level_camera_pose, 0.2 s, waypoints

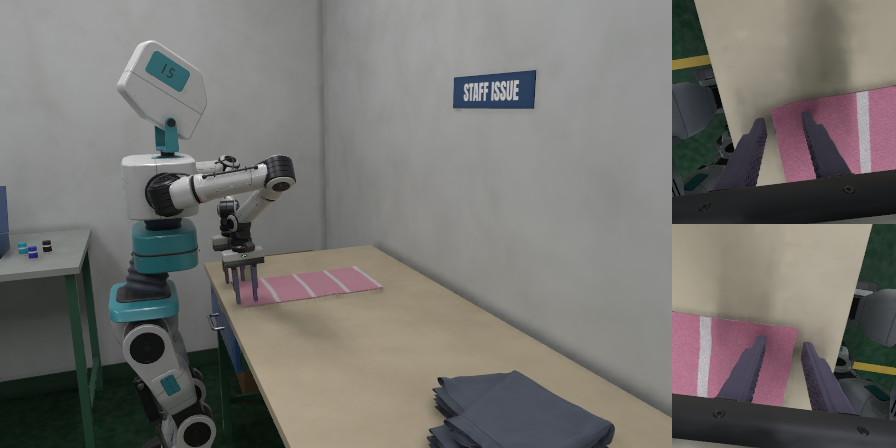R -301 618 1719, 4 100 2, -94 5 -34, 44. L -378 617 1933, 4 100 2, 94 -5 33, 44. Base. Camera 1441, 0 21 98, 100 2 0
R425654680504600502406505466044 L406654733504600502594495533044 B500500500

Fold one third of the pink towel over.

R425657680505600501406505466044 L405657733505600502594495533044
